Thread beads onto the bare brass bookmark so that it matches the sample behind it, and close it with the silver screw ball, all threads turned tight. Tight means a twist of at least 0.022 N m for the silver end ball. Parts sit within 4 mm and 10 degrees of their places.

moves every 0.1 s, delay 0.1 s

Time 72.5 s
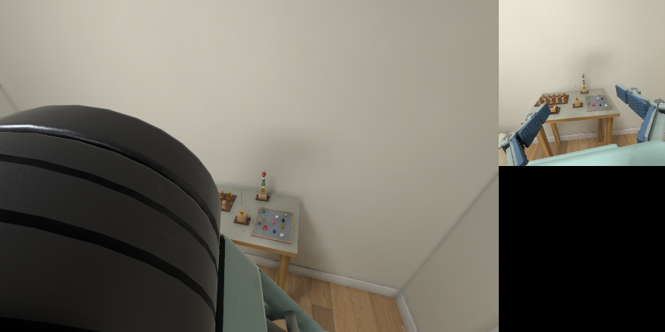C532 R475609324527514595595482475138e487517257

hold
B505498500
B517495500
B530491500
B536490500
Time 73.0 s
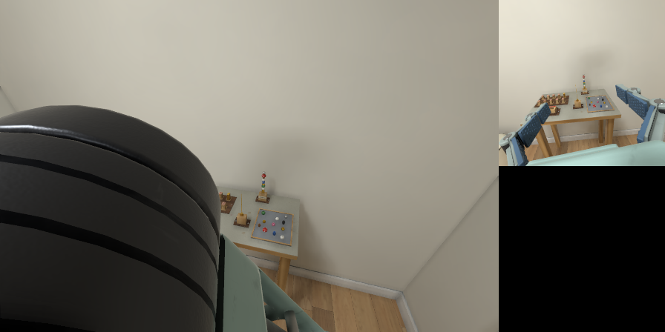C532 R475608324527514595595482475138e487517257

B530492500
B515496500
hold
hold
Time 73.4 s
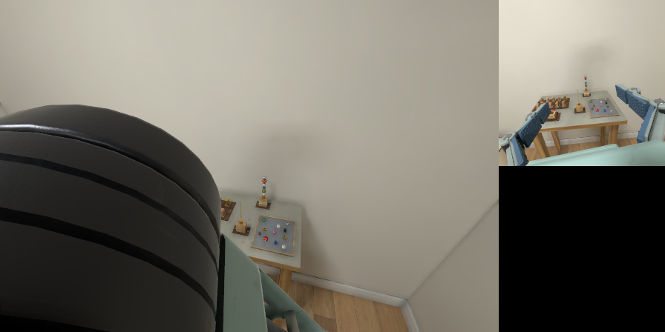C532 R475609324527515595595482475138e487517257

hold
hold
hold
R498505507498505511460
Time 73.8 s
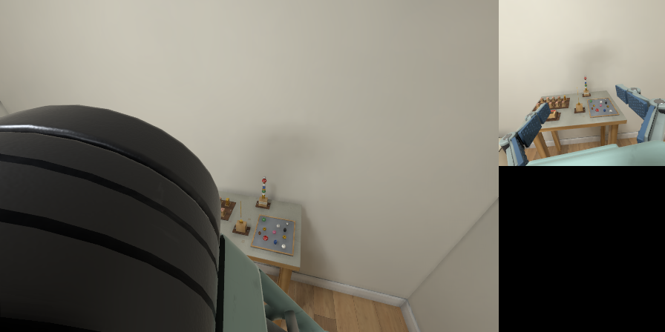C532 R475608324527514595595482475138e487517257

R496511514496510523460
R496515521495516532460
R497517524494520538460
R499518526495523541460
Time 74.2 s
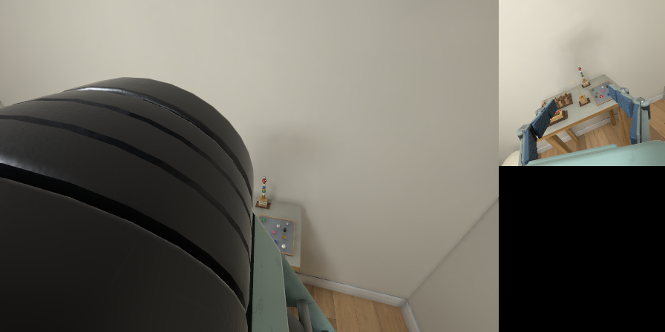C532 R474615332537536586586522454100e492514263

R501516525496525540460
R504515523496528539460
R506514521497530538460
R507513519497531536473
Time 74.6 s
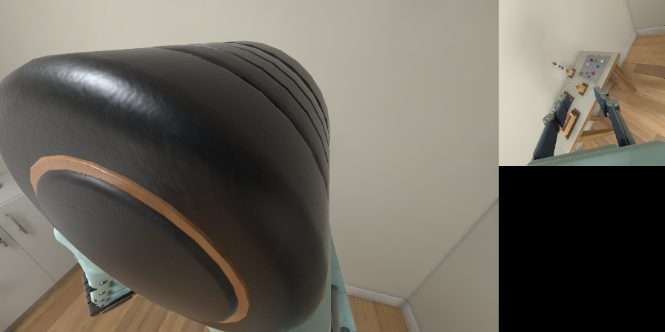C532 R475621343540564566534556425042e499512270

R508512517497533534500
R509511515497535532500
R509511514497536531500
R508511513498537531500
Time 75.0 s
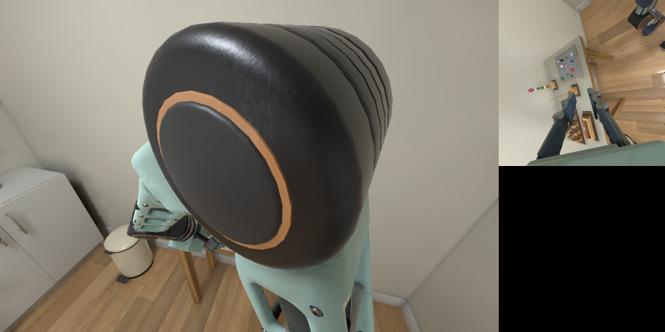C532 R479627350531585542462552423030e506510274

R507510512498537529500
R507510511496539528500
R507509511496539527500
R507509511496539525500
